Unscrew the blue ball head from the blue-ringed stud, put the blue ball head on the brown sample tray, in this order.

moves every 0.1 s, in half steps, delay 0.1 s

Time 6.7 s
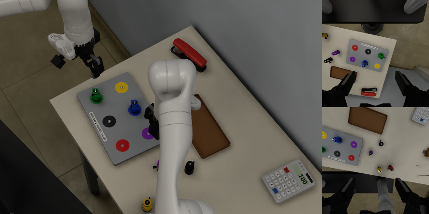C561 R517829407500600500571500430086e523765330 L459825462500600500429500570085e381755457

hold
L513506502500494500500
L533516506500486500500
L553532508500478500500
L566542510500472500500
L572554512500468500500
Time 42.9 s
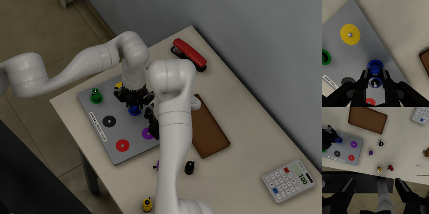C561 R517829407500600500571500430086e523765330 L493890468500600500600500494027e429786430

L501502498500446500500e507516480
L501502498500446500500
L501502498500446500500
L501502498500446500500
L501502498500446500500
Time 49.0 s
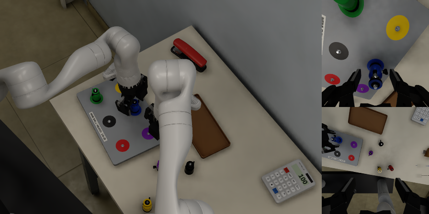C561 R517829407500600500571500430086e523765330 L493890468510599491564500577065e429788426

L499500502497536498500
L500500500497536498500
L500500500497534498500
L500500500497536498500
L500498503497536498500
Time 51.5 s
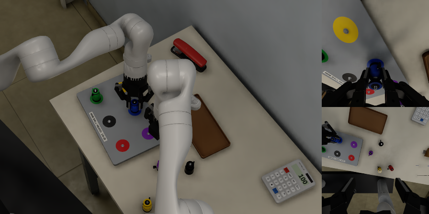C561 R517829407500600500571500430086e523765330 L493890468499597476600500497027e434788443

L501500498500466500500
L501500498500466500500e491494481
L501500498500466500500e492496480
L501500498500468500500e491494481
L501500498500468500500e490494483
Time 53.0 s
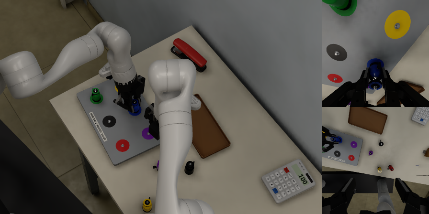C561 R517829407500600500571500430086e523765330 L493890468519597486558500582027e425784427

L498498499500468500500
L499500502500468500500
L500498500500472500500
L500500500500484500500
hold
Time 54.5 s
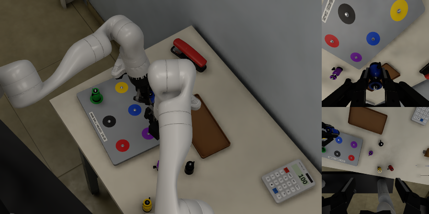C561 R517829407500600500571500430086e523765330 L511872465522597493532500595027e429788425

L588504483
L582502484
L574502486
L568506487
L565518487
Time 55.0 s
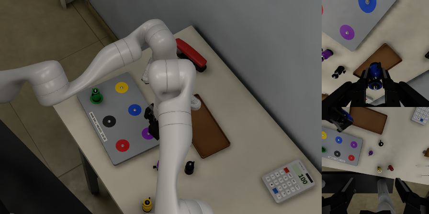C561 R517829407500600500571500430086e523765330 L532873460522597492532500595027e443802435

L560532491
L546546493
L533552494
L520550497
L508540499e508522486
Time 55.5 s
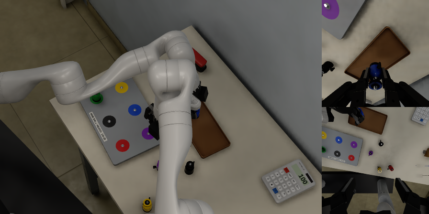C561 R517829407500600500571500430086e523765330 L543885459522597492532500595027e451814441

L503522500
hold
hold
L499500502502500501500
hold
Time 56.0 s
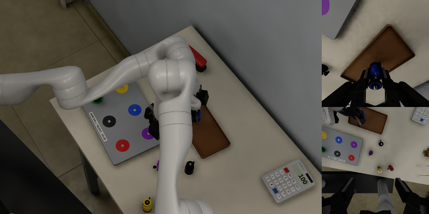C561 R517829407500600500571500430086e523765330 L544888459523597492532500595027e451816439

hold
L500516500
L501532498
L500536497
L500522500
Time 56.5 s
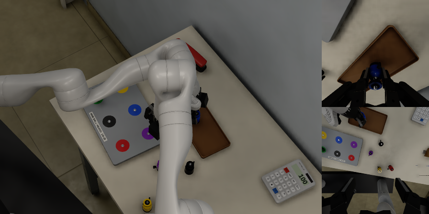C561 R517829407500600500571500430086e523765330 L544893458522597492532500595027e452818438

hold
hold
hold
L500504500500500500538
hold
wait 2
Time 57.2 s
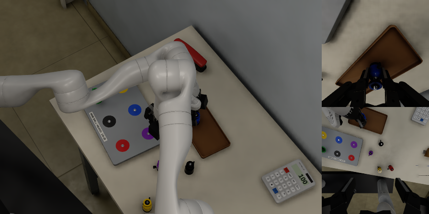C561 R517829407500600500571500430086e523765330 L544894459523597492532500595029e452818438

hold
hold
hold
hold
L500488500500500500520
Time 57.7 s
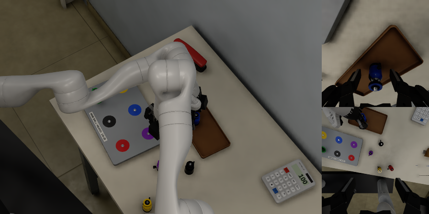C561 R517829407500600500571500430086e523765330 L544894459523597492532500595065e452818438

L500468500
L499446502502500501500
L497434500502500504500
L487428501501500508500
L471422499502500511500
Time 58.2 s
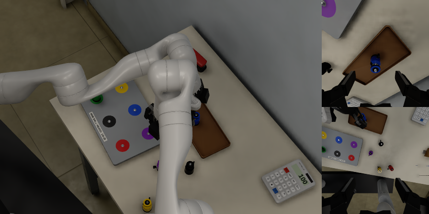C561 R517829407500600500571500430086e523765330 L542880458520598494532500595085e451815445

L457422502503500510500
L450434499501500508500
L450450499501500508500
L456464500503500507500
L468476497501500506500
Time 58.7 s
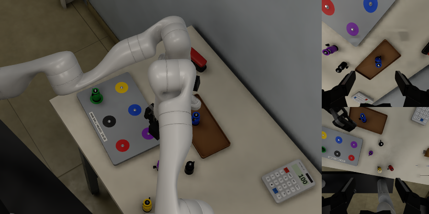C561 R517829407500600500571500430086e523765330 L530863459513599496532500595085e446805444

L484490498
hold
hold
hold
hold
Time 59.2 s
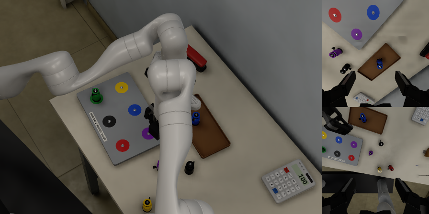C561 R517829407500600500571500430086e523765330 L528862458512599496532500595085e445804443

hold
hold
hold
hold
hold
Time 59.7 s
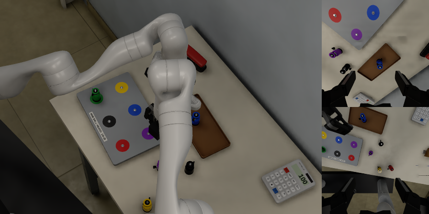C561 R517829407500600500571500430086e523765330 L528862458512599496532500595085e446804444

hold
hold
hold
hold
hold
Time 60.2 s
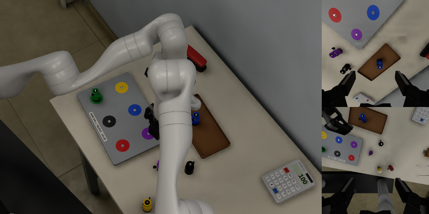C561 R517829407500600500571500430086e523765330 L528862458512599496532500595085e446804444

done
